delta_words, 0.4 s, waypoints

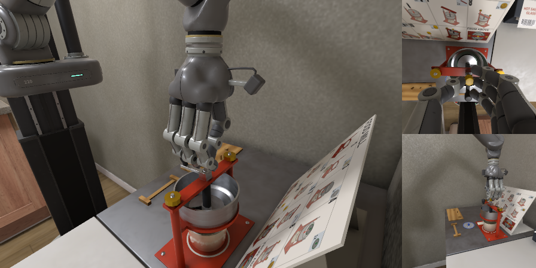R -3 199 359, -4 100 -4, -64 -6 -77, 16, tips 0 -20 176, 30 13 177, 0 20 179, -30 13 177. Base. Camera 426, -2 41 91, 100 5 0

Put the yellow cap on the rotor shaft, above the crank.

R down 11 near 1 tipaway 0 close 15t500502499i500501501m500493498r500502501 B500500500
